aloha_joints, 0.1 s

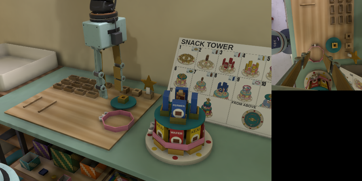R joints 9 16 132 -1 32 94, 530 -87 147, 0 -1 -100, 98 -21 0, 62. Torso joints 19. Camera -140 -580 551, 77 45 -45, 49 -87 -4
[0.164, 0.274, 2.309, -0.024, 0.555, 1.634, 0.35, 0.019]

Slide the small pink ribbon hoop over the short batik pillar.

[0.113, 0.310, 2.353, 0.015, 0.480, 1.502, 0.35, 0.019]
